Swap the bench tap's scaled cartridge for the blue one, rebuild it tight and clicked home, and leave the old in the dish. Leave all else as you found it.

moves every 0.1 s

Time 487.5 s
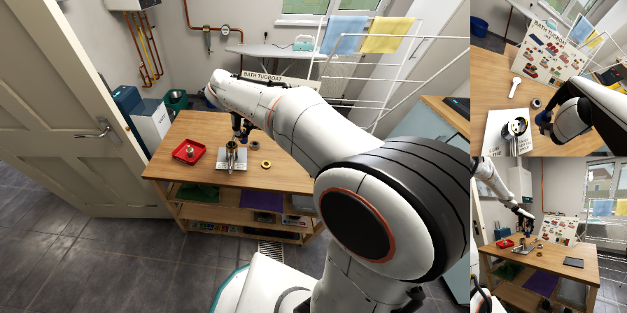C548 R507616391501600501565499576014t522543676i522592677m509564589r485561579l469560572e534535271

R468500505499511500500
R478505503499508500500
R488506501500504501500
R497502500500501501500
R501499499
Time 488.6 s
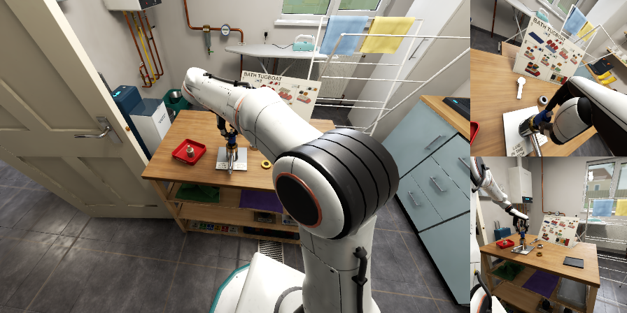C548 R496618393500600500574500567014t523542676i522592677m509564589r485561579l469560572e526539278

hold
hold
hold
R500501497500501502500
R499504495501502503500
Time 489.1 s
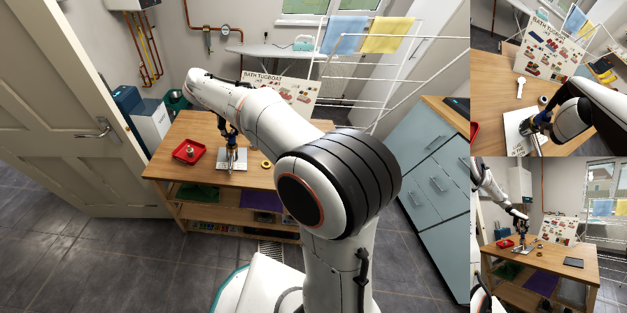C548 R496618393499600500575501566014t523542676i522592677m509564589r485561579l469560572e527539278

R500505496501501502500
R500506497
R501508499
R501509499
R501510499
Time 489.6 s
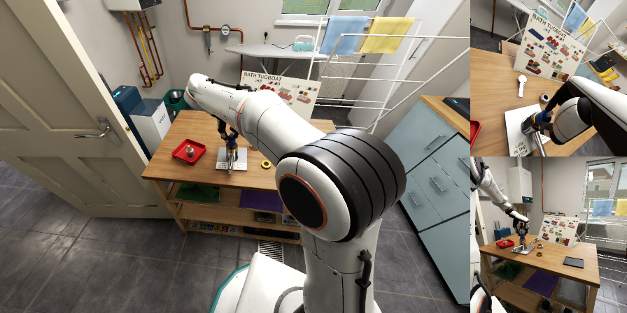C548 R496622392497600501575501566014t523542676i522592677m509564589r485561579l469560572e527539278

R501515499t503533488
R500518499
R500521499
R501522499
R501520498
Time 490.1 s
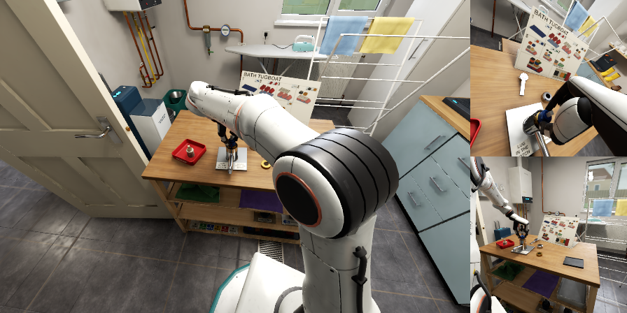C548 R496627393498600501575501566014t522543676i522592677m509564589r485561579l469560572e526539279

R501516498
hold
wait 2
R501505499t501517495i502483495
R501501499t500499500i500499500
R501500499i500501500
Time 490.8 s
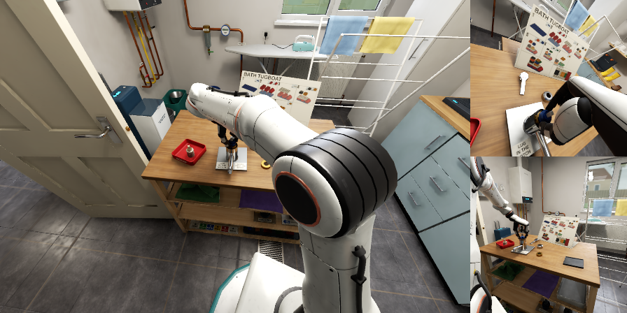C548 R496628393498600501575501566015t521542676i522592677m509564589r485561579l469560572e526539279

R501499498t500499500i500501500
Rt500499500i500502500
Rt500498500i500502500
Rt500492500i500506500m500498506r500497504l501497503
Ri500508500m500497510r501496505l500498503
Rt500495501i500505501m500498512r500497510l500498506
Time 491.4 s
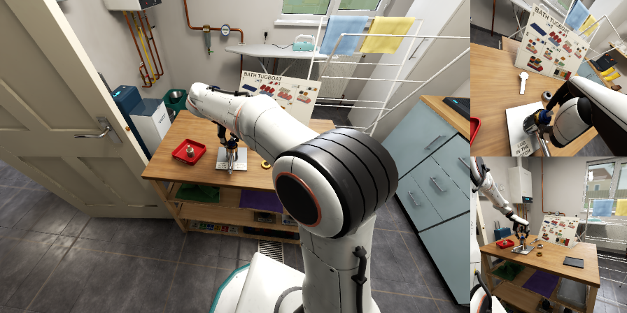C548 R496628392498600500575501566026t521534676i522600677m509562594r486558583l469558575e526539279

R501494499i500500501m499500509l501499504
R501486499m499501506r500499505l502497505
R500475498r500500503l501498504
R498466497m500500502r500500503l501498504
R491469490r500500503l500500503
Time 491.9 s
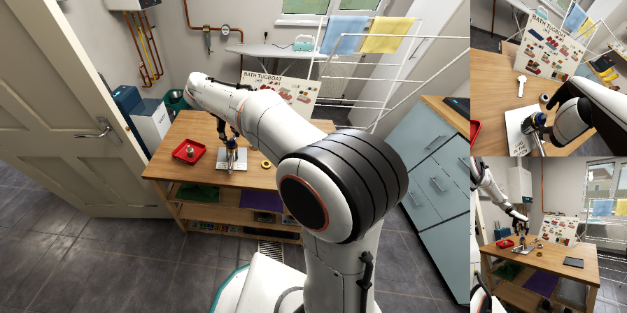C548 R496620392497600501575501566028t521532677i522601678m509562604r486557591l470555581e527538277

R484483481m500500501r500500502
R485498481l500501502
R491507488
R498512496
R500513498
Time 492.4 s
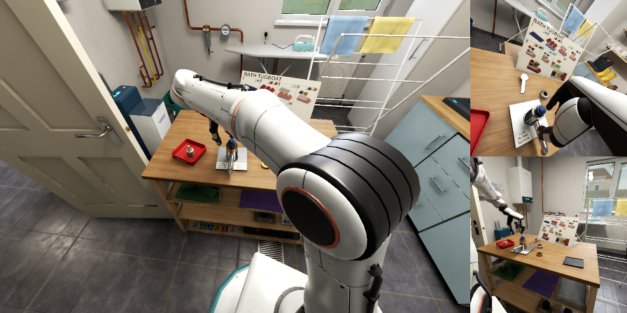C548 R490616386498600501575501566027t521532677i522601678m509561605r486557594l469555585e527537274

R501513498
R500517498i499502500
R500518499
hold
Ri500504501
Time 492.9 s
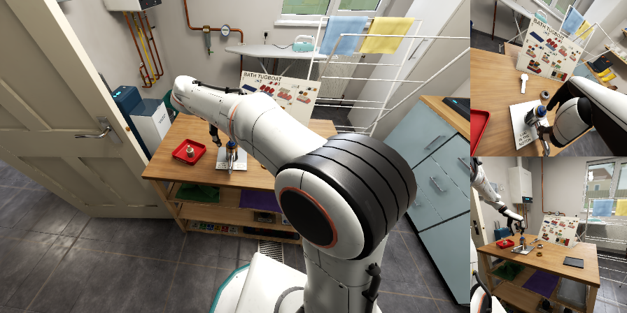C548 R490618386499600503575499566026t521532677i521598677m509562605r486557594l469555585e526537274

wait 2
R501513498i500505502
R501515499
R501516499
R501517498i500506502
R501519498
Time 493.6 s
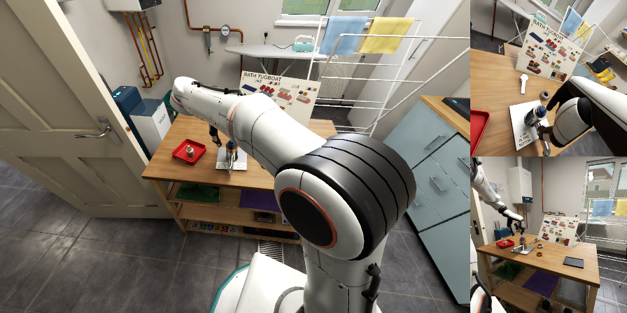C548 R490618387499600504575498566026t521532677i521599677m509562605r486557594l469555585e526537274

R501520498
Ri500506502
Ri500507502
hold
hold
R501513499
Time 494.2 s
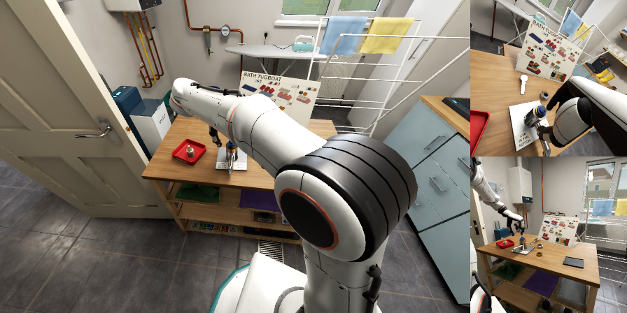C548 R490619386500600505575497566027t521532677i521600678m509562605r486557594l469555585e526537274

R502506499i500507502
R505499499495498502500i500507502
R509495499496494502500t500498500i500508502
R516498499498485502500t500492500i500513500
R520502498499476502500i500506499
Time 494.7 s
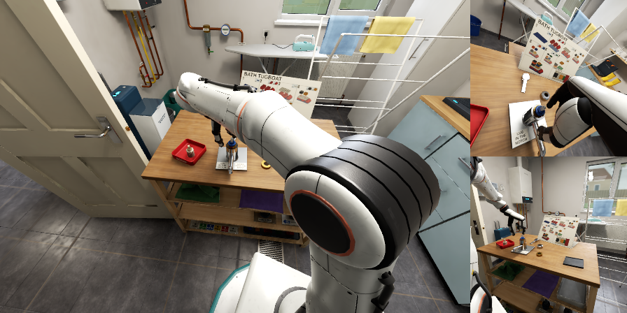C548 R493617385499600500568501574034t521530677i522610680m509562605r486557594l469555585e530535271

R523507498500470501500i500500498
R524510498500467501500i500496499
R523512497500467501500i500497499
R522511497501469501500
R519509497501472501500
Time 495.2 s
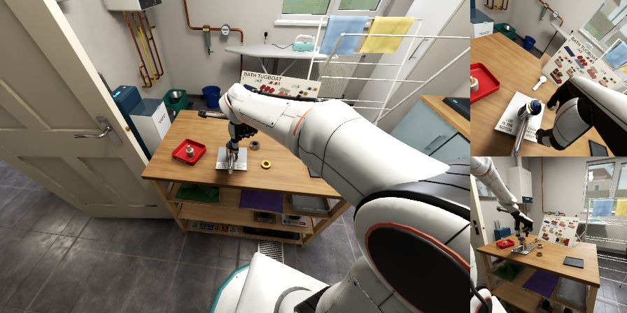C548 R504623384499600498516502599039t521525677i522609678m509562605r486557594l469555585e541531259

R517508498501476501500
R516507499501479502500
R514507499501481502500
R514506499501481501500
R513507498500481501500
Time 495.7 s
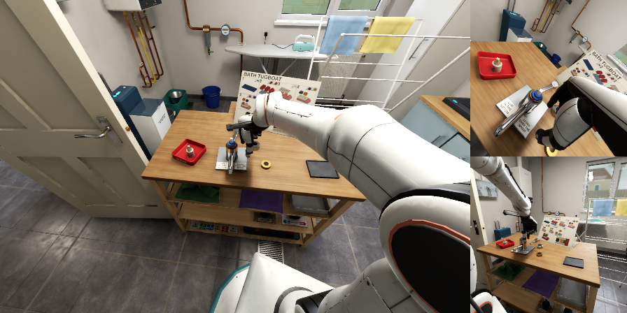C548 R511627384499600499479501598039t521524677i522609678m509562605r486557594l469555585e544530258

R513507498500481501500
R513507498501481501500
R514508499501480501500
R514508499500479501500
R516509498500476501500
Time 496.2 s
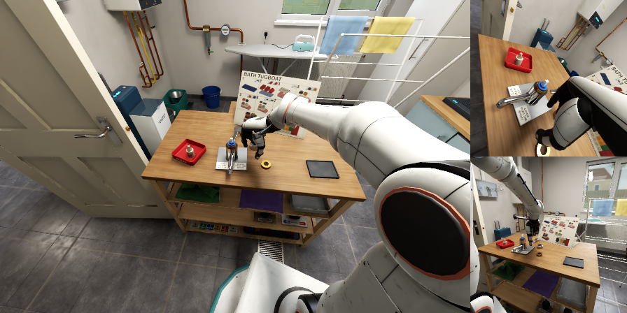C548 R518632384500600499445500584039t521524677i522609678m509562605r486557594l469555585e546531263

R518510498500473501500
R520512498500470501500
R521514498500467501500
R522516498499466501500
R523517498499465501500
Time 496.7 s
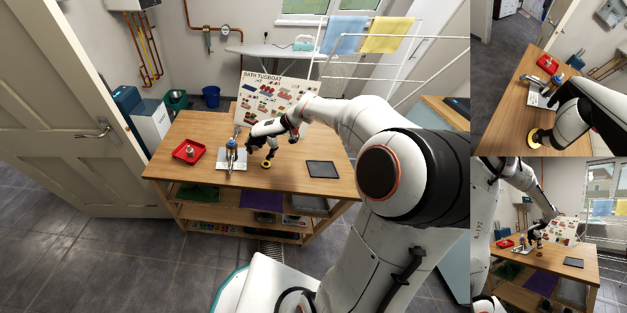C548 R529639383500600500407499537039t521524677i522609678m509562605r486557594l469555585e551537280

R521516497499466501500
R519515497499470500500
R514513498499476499500
R510511498498482499500
R506508498498488500500
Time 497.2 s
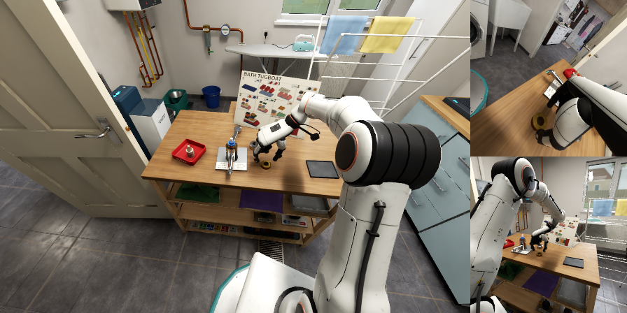C548 R537647382499600500401499487039t521524677i522609678m509562605r486557594l469555585e556547296

hold
hold
R501499499500500499500
hold
R500502499
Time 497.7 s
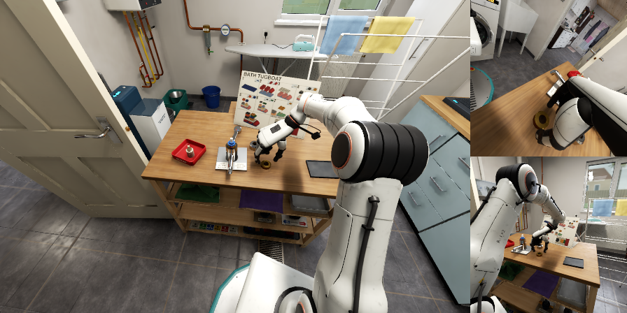C548 R538648382499600499402499482039t521524677i522609678m509562605r486557594l469555585e556549298

R499508499500499499500
R499514499t500505500i500497500
R500514499t500506500i500491500
R501510499i500496500
Rt500505500i500495500
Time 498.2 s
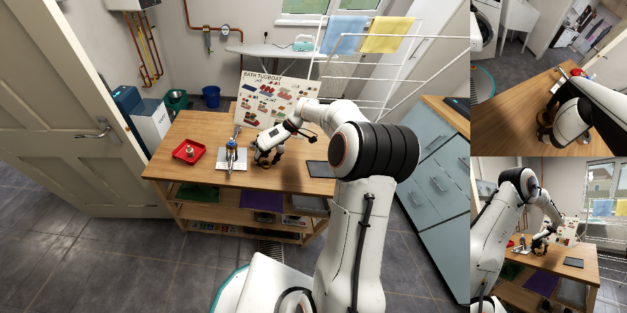C548 R538654382500600499402500481031t521530677i522603678m509562605r486557594l469555585e556551300

R500500498t500501500i500499500
Rt500506499i500493499m500500499r500500498l501500498
Rt501514497i501486497m500500496r500500496l501501496
Rt502522495i502479495m500500495r500500496
Rt502521495i502480495m500500495r500500496l501501496
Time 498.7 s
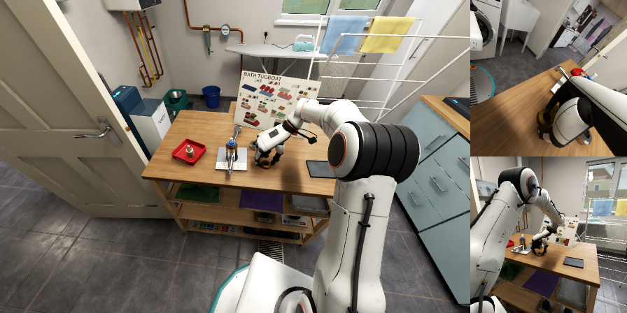C548 R538654382500600499402500481024t521535676i522598677m509562601r486557590l470556581e556550300

Ri502480495m500500495r500500496l501501497
Rm500500496r500501496l501501497
Rm500500496r500501496l500501497
Rm500500496r500501496l500501497
Rm500500496r500501496l500501497
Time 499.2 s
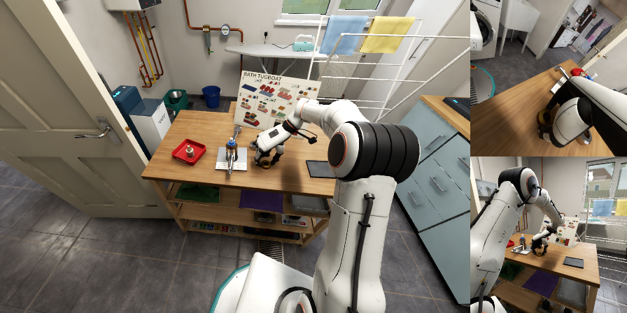C548 R538654382500600499402500481023t522535676i521598677m509562594r486558584l470558576e556551300

R500497499m500501496r500501496l500501497
R499491499
R497483500t501520495m500502498r499502498l500501498
R492473501
R487466502
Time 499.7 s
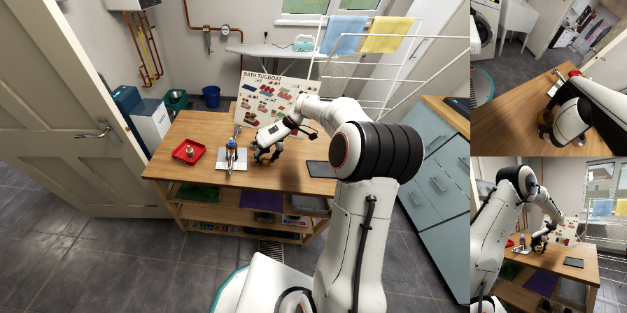C548 R536650382500600499402500481024t521535676i521598677m509563590r486559580l469559573e555549298

R479461504m500500499r500502499
R473459506
R469460506
R467462506
R465463507
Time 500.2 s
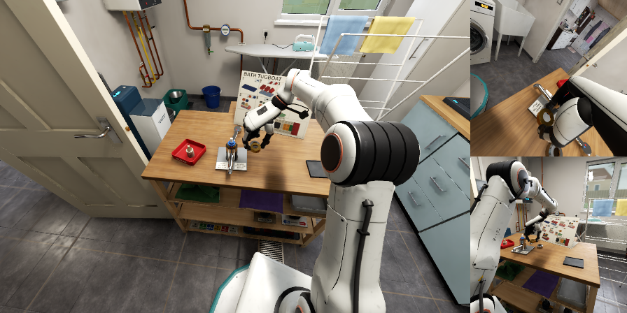C548 R521627386500600499402500481024t521535676i521598677m509564589r486561580l469560572e549547296

R463466508
R462470508
R460475508
R463486508501499500500
R470498506
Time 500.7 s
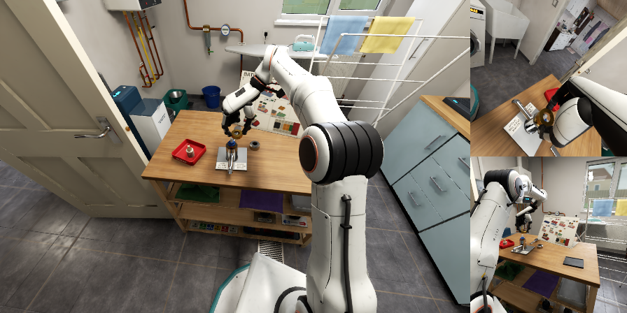C548 R500613391501600499402501481024t521535676i521598677m509564589r486561580l469560572e542551301

R483508503
R493510501
R500507499
hold
hold
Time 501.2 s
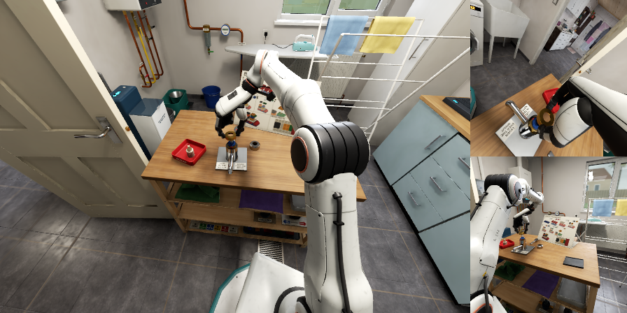C548 R495617392501600499402501480024t521535676i521598677m509564589r486561580l469560572e540552302

hold
R503506499500500501500
R504513499501500502500
R504516499
R501514498
